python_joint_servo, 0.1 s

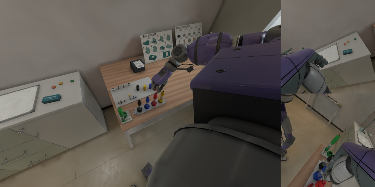R joints 80 101 -88 109 128 -57 -86, 288 -388 164, 0 0 -100, 27 96 0, 0, tips 15 39 125, 17 50 125, 6 44 73, -10 40 65. L joints 95 60 -38 117 73 -106 44, 447 264 445, 0 0 -100, -100 0 0, 96, tips 15 12 123, 21 -106 124, 4 -106 125, -13 -107 122. Torso joints 497. Base. Head -45 50. Camera 103 -54 578, 45 -45 -77, -71 -71 0
right.servo_j([1.404, 1.765, -1.532, 1.904, 2.237, -0.987, -1.499])
right.gripper.move(0.000)
right.move_thumb(0.015, 0.039, 0.125)
right.move_index(0.017, 0.050, 0.125)
right.move_middle(0.006, 0.044, 0.073)
right.move_ring(-0.010, 0.040, 0.065)
left.servo_j([1.664, 1.049, -0.667, 2.044, 1.278, -1.850, 0.772])
left.gripper.move(0.096)
left.move_thumb(0.015, 0.012, 0.123)
left.move_index(0.021, -0.106, 0.124)
left.move_middle(0.004, -0.106, 0.125)
left.move_ring(-0.013, -0.107, 0.122)
torso.move(0.497)
base.move(0.000, 0.000, 0.000)
head.move(-0.785, 0.873)

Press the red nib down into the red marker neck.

right.move_thumb(0.015, 0.045, 0.123)
right.move_index(0.017, 0.047, 0.124)
